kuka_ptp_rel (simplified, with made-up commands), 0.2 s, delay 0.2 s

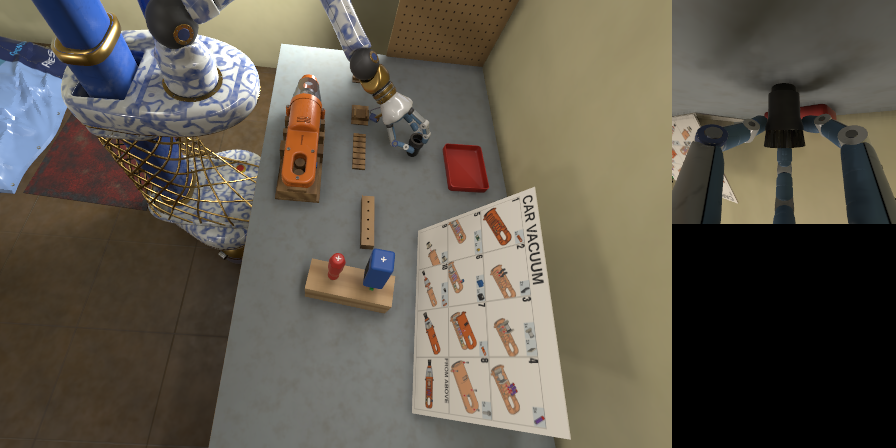R joints -43 69 -63 104 -37 -18 41, 696 -115 837, 70 -42 -57, 69 58 42, 36, tips 0 -29 146, 25 16 147, -17 10 143. Torso joints 469. Base. Camera 437 -757 1582, 5 44 -90, 100 5 8

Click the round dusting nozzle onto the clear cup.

PTP_REL {A1 -0.03, A2 0.00, A3 -0.03, A4 0.05, A5 0.03, A6 -0.03, A7 -0.01}
GRIP(40.7)
SET_thumb({thumb_x 0.0, thumb_y -1.1, thumb_z 0.0})
SET_index({index_x 1.2, index_y 1.0, index_z 0.1})
SET_middle({middle_x -1.6, middle_y 1.3, middle_z 0.1})
